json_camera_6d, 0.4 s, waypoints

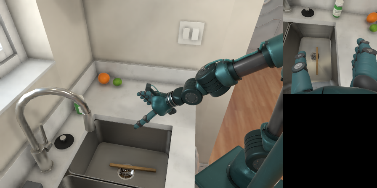R 1 73 862, -73 33 60, 21 -72 66, 126, tips 0 -76 145, 35 74 147, 12 74 147, -12 74 147, -35 74 147. Camera 1643, -1 -78 -63
{"arm": {"position": [0.001, 0.073, 0.862], "rotation": [-0.650, -0.606, -0.458, 0.213, -0.724, 0.655], "gripper": 0.126, "thumb": [0.000, -0.076, 0.145], "index": [0.035, 0.074, 0.147], "middle": [0.012, 0.074, 0.147], "ring": [-0.012, 0.074, 0.147], "little": [-0.035, 0.074, 0.147]}}

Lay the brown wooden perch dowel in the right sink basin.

{"arm": {"position": [0.002, 0.069, 0.862], "rotation": [-0.642, -0.610, -0.464, 0.215, -0.725, 0.654], "gripper": 0.126, "thumb": [0.000, -0.076, 0.145], "index": [0.035, 0.074, 0.147], "middle": [0.012, 0.073, 0.147], "ring": [-0.012, 0.074, 0.147], "little": [-0.035, 0.073, 0.147]}}
